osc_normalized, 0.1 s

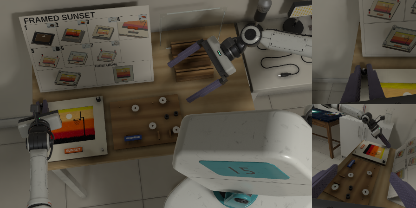R 437 -168 978, 20 88 -44, 98 -22 0, 128. L 714 232 833, 72 -28 -64, -36 -93 0, 15. Base. Camera 41 234 2131, 31 -23 -92, -61 -80 0

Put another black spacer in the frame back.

[0.000, 0.000, 0.000, 0.000, 0.000, 0.000, -1.00, 0.000, 0.000, 0.000, 0.000, 0.000, 0.000, 0.54, 0.000, 0.000, 0.000]
